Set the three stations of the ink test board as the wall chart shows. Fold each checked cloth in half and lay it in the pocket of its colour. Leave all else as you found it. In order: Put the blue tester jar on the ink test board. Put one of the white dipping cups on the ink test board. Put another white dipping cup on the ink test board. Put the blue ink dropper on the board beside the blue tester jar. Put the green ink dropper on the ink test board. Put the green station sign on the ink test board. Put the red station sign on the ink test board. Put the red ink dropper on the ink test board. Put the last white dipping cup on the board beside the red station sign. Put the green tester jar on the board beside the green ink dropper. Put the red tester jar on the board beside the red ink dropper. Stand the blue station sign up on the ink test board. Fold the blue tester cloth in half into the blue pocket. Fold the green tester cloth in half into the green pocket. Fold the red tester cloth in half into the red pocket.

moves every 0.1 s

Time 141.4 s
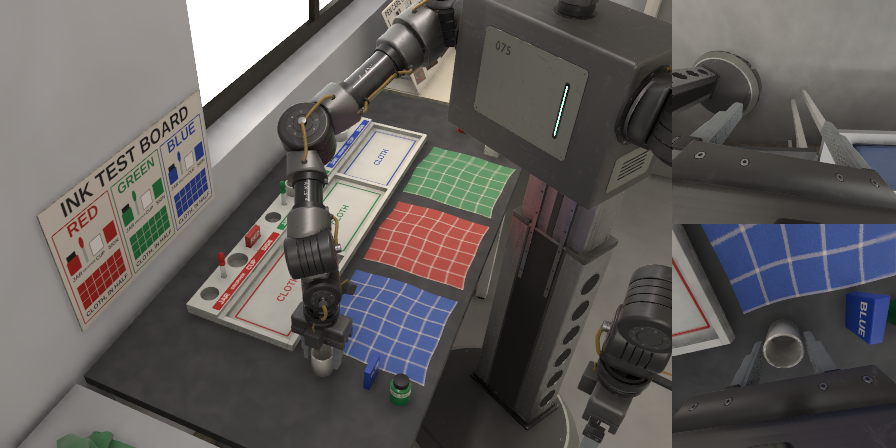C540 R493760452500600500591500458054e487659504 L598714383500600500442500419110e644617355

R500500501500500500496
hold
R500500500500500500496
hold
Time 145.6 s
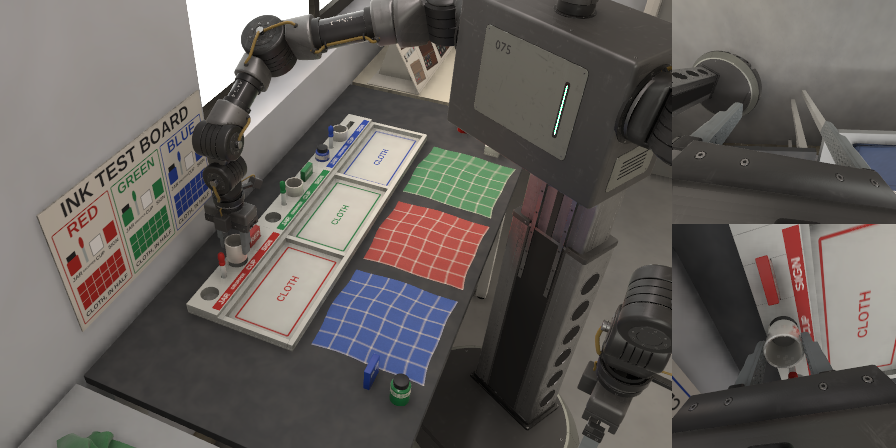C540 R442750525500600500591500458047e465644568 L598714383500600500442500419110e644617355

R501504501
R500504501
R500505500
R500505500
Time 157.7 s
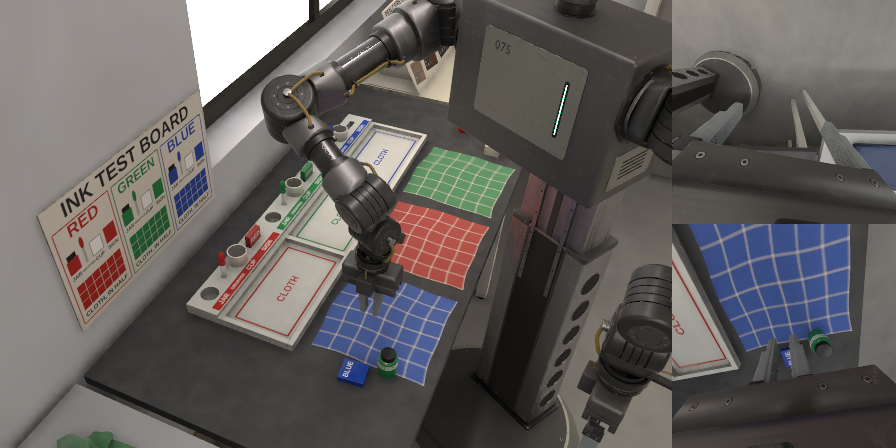C540 R517741469500600500591500459016e479647508 L598714384500600500442500419110e644617355

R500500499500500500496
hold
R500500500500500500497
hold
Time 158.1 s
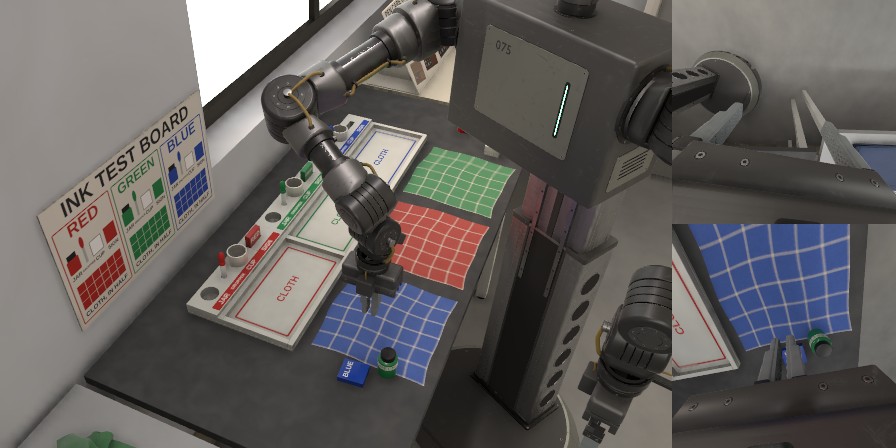C540 R517741469500600500591500459008e479647508 L598714383500600500442500419110e644617355

R500500501500500500497
hold
R501500498500500500540
R507502486500500500540
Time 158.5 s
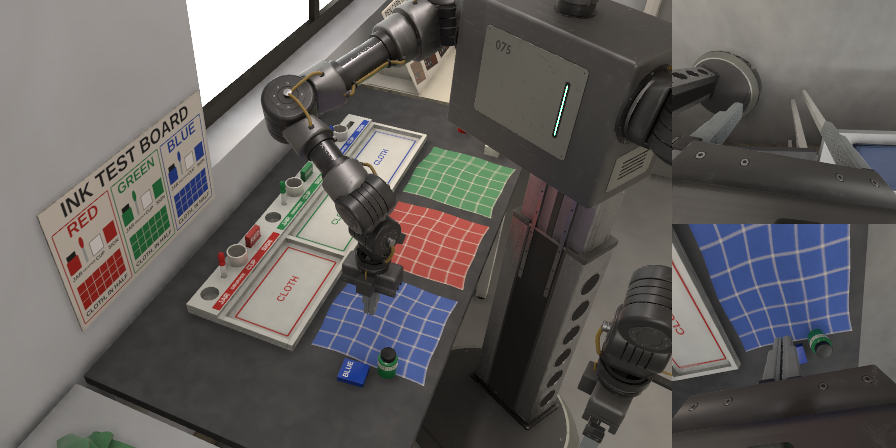C540 R517741469500600500591500459001e479647508 L598714383500600500442500419110e644617355

R513504471500500500540
R517506462500500500540
R518506460500500500528
R515505469
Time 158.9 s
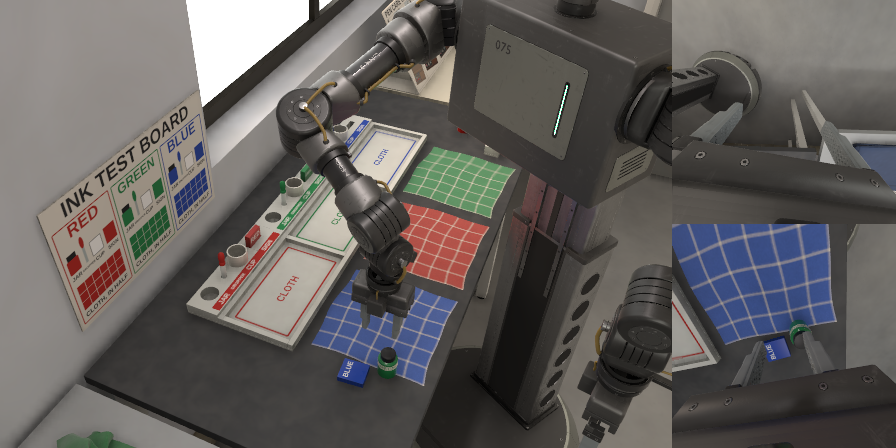C540 R523744456500600501591500459058e487650497 L598714383500600500442500419110e644617355

R510503480
R504502490
R501501495
hold
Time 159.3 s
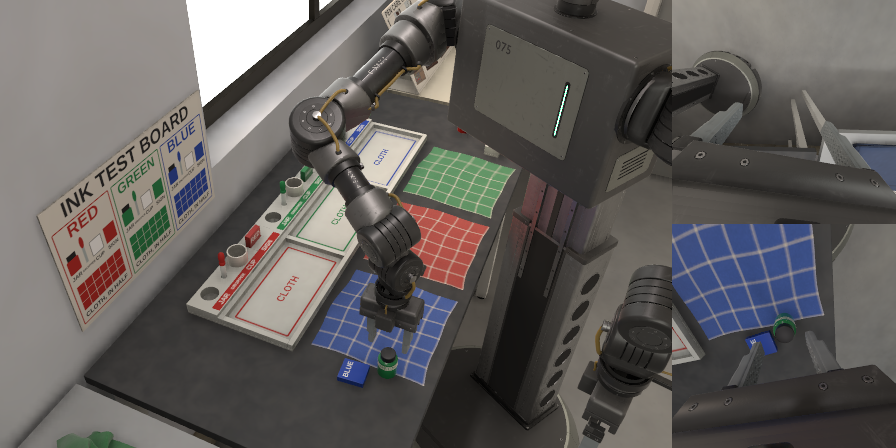C540 R526745450500600501591500459058e492651493 L598714383500600500442500419110e644617355

hold
hold
R501505499
R501512498
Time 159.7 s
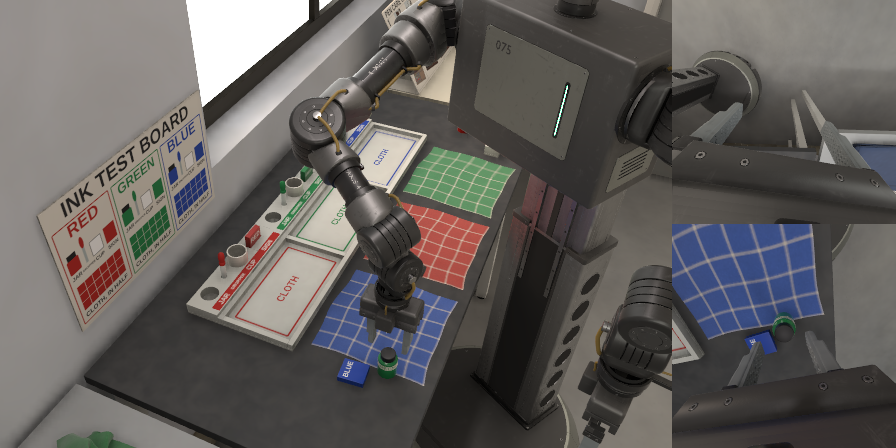C540 R526745449500600500591500459058e492651493 L598714383500600500442500419110e644617355

R501518498e507510498
R500522499499501500500e507511498
R500523500
R500523500
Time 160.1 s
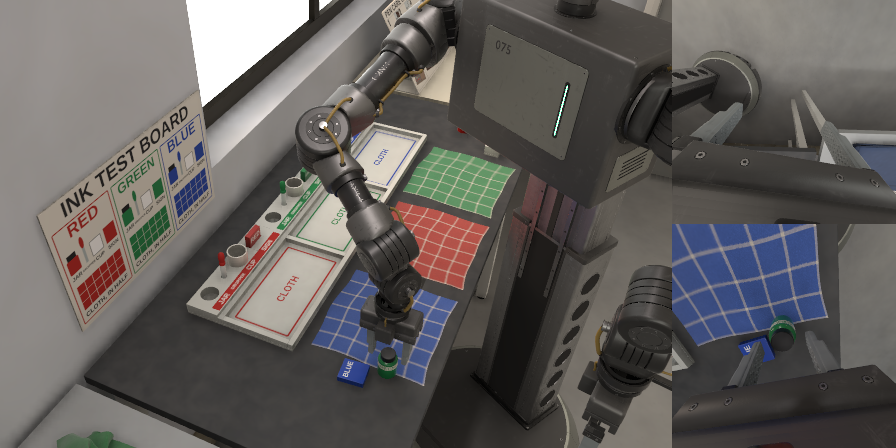C540 R526753449500600500591500458058e495655492 L598714383500600500442500419110e644617355

R500520500
R500517500
R500510500
hold
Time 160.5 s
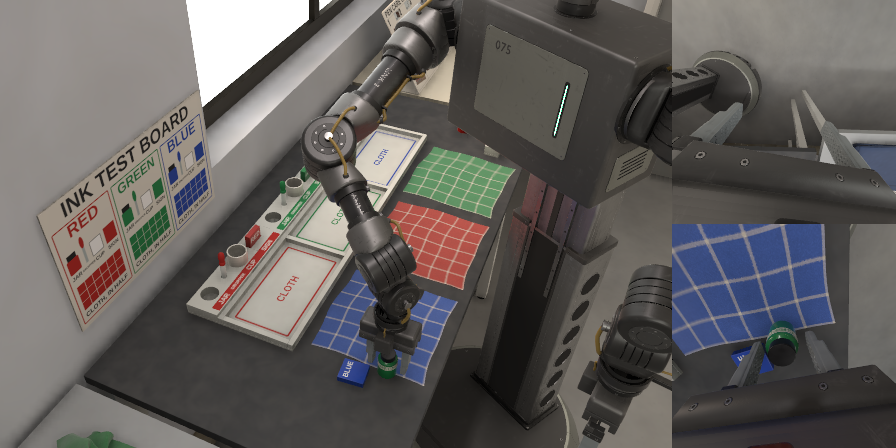C540 R526760449500600500591500458058e497660493 L598714383500600500442500419110e644617355

hold
R500500501500500501493
hold
R500500500500500500493
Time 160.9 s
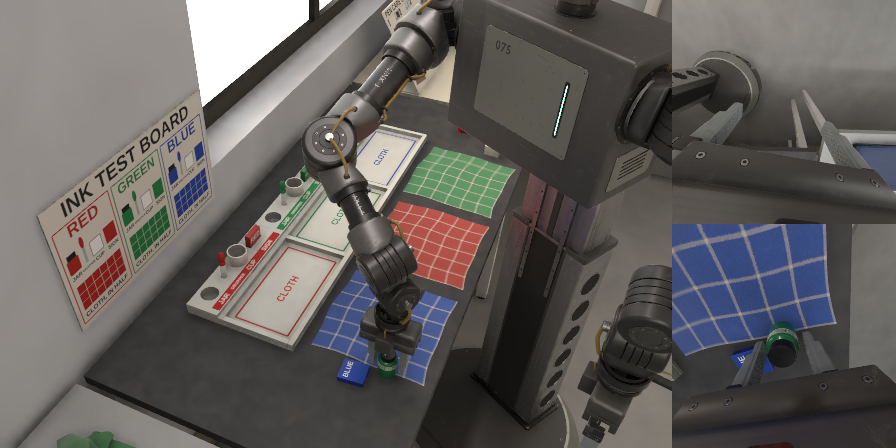C540 R526760449499600500591500458051e497660492 L598714383500600500442500419110e644617355

R500499500500500500493
hold
R500500500500500500493
R500500500
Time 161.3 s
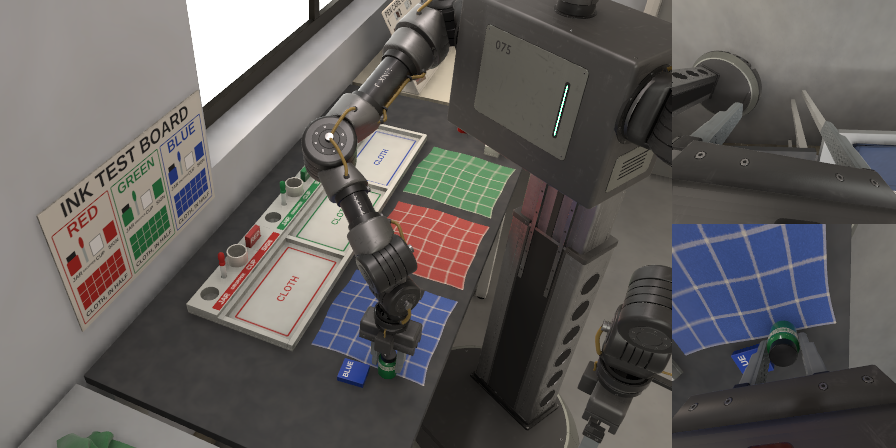C540 R526760449500600500591500458039e497660492 L598714383500600500442500419110e644617355

R500500500500500500493
hold
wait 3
R500497500
R500494500
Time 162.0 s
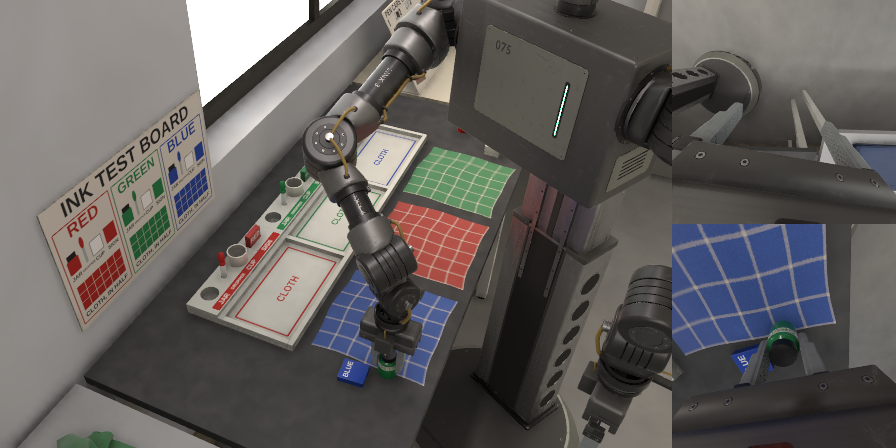C540 R526760449499600500591500458038e497659492 L598714383500600500442500419110e644617355

R500489500
R500485501
R500481501
R500477501
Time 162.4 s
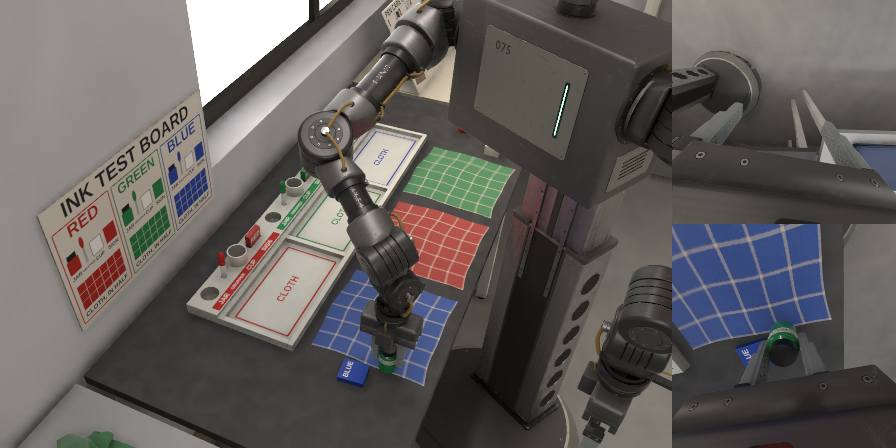C540 R526754449499600500591500458038e495656493 L598714383500600500442500419110e644617355

R499474502
R497473507e488481503
R493477518e482484511
R489484528e477489520
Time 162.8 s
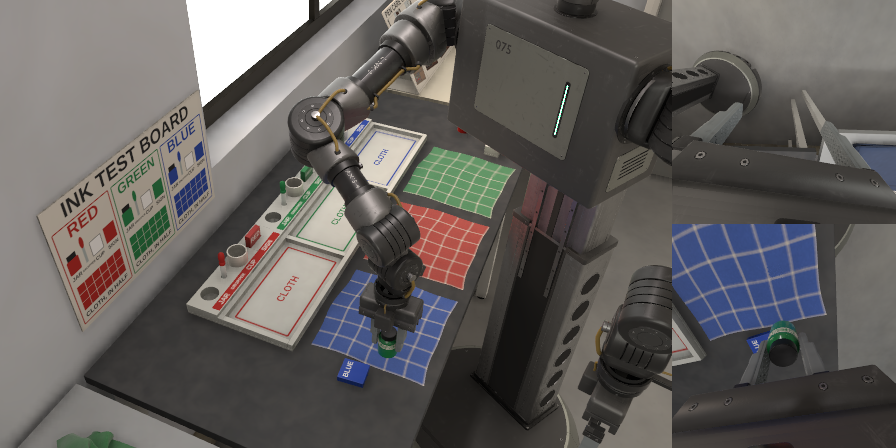C540 R525744452499600500591501458038e490650494 L598714383500600500442500419110e644617355

R486492536e475496527
R484497540e475497530
R483500541
R483500541
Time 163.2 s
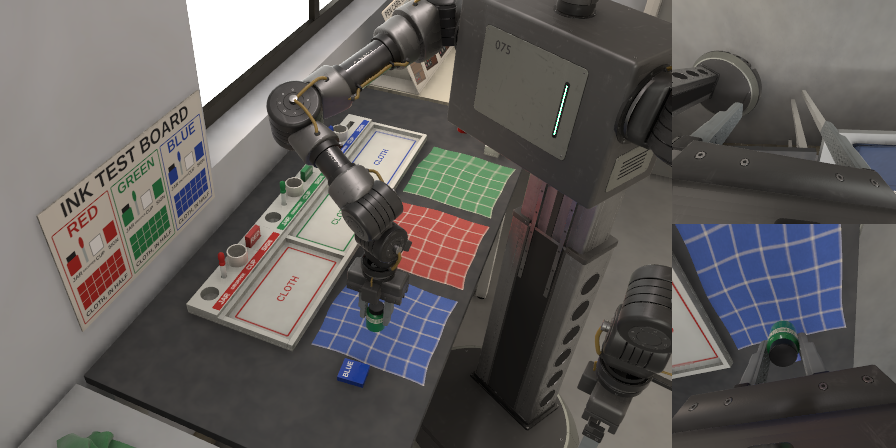C540 R520742465499600499591500458038e480649506 L598714383500600500442500419110e644617355

R483500540
R484500541
R484500540
R484500541e483496538
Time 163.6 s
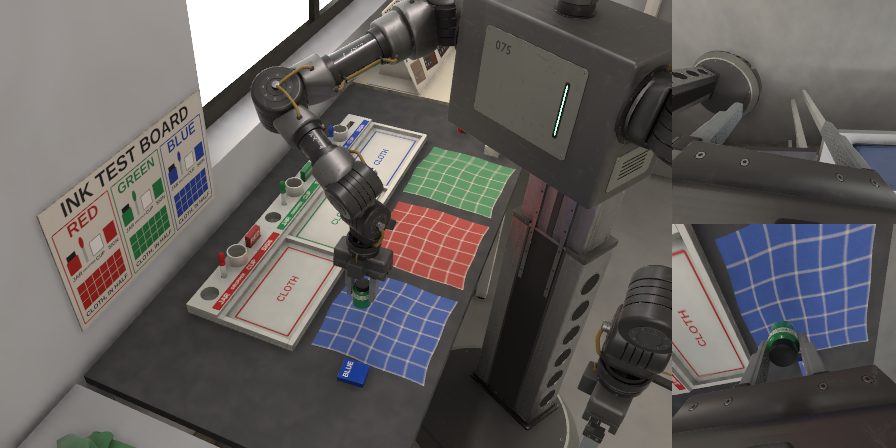C540 R512742482499600499591500458038e473649521 L598714383500600500442500419110e644617355

R484500541e484495539
R483500541e486495541
R483500540
R483500540
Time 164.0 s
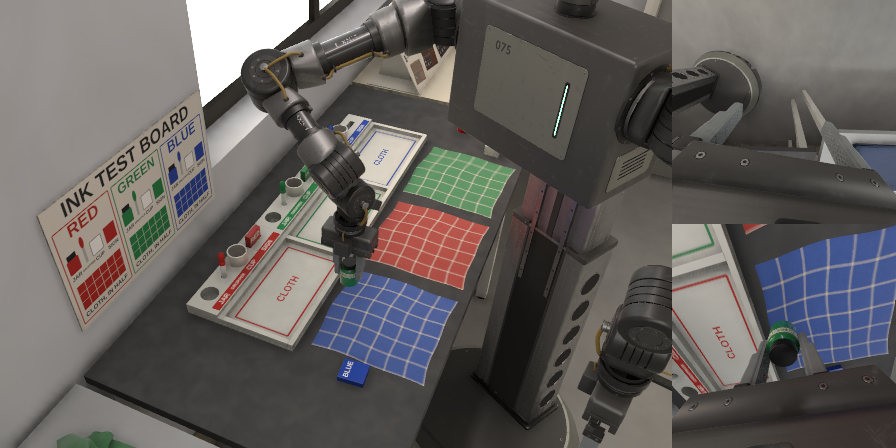C540 R506743498499600500591500458038e467647537 L598714383500600500442500419110e644617355

R484500541
R483500541
R483499540
R483500540e498491549
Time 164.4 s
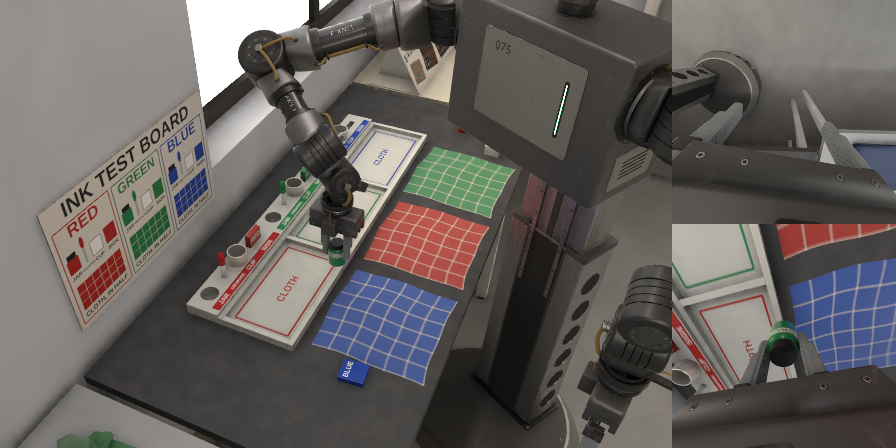C540 R499743514499600500591500458038e465646556 L598714383500600500442500419110e644617355

R482500539
R481500539
R480499538
R479499538
